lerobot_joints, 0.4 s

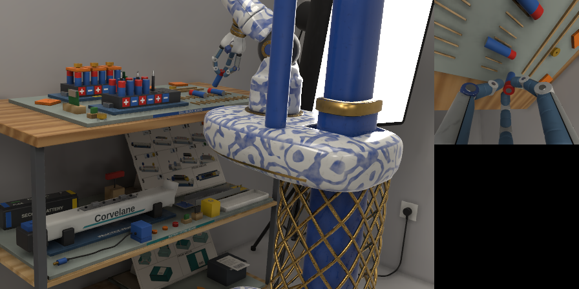R joints -9 48 -70 103 75 64 -88, 512 -284 952, 39 0 -92, 92 0 39, 17, tips 0 -14 145, 16 7 146, -16 7 146. Torso joints 519. Base. Camera -839 1209 1186, 65 -72 -24, -73 -68 5
{"j1.pos": -9.1, "j2.pos": 48.5, "j3.pos": -69.8, "j4.pos": 103.3, "j5.pos": 75.2, "j6.pos": 63.6, "j7.pos": -88.5, "grip.pos": 12, "thumb_x.pos": 0.0, "thumb_y.pos": -14.3, "thumb_z.pos": 145.3, "index_x.pos": 16.5, "index_y.pos": 6.9, "index_z.pos": 145.9, "middle_x.pos": -16.4, "middle_y.pos": 6.7, "middle_z.pos": 146.0, "t1.pos": 519.1, "forward.pos": 0.0, "left.pos": 0.0, "turn_left.pos": 0.0}

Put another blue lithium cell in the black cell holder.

{"j1.pos": -22.8, "j2.pos": 42.6, "j3.pos": -77.6, "j4.pos": 108.2, "j5.pos": 66.1, "j6.pos": 63.6, "j7.pos": -94.2, "grip.pos": 2, "thumb_x.pos": 0.0, "thumb_y.pos": -14.3, "thumb_z.pos": 145.3, "index_x.pos": 10.9, "index_y.pos": 6.1, "index_z.pos": 144.0, "middle_x.pos": -11.3, "middle_y.pos": 6.1, "middle_z.pos": 144.1, "t1.pos": 518.1, "forward.pos": 0.1, "left.pos": 0.0, "turn_left.pos": 0.0}
